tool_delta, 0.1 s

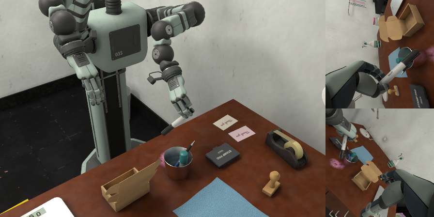R -203 508 765, 0 100 0, 60 0 -80, 81, tips 13 -10 103, 18 89 104, 3 90 105, -11 90 102. L 78 608 799, 56 82 -16, 10 13 99, 13, tips 13 -26 104, 20 -51 105, 5 -51 105, -8 -36 46. Camera 802, 0 60 80, 100 0 0

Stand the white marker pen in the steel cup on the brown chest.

R500500500500500500500 L493479487505482506487t501490497i499505498m500504498r500500500
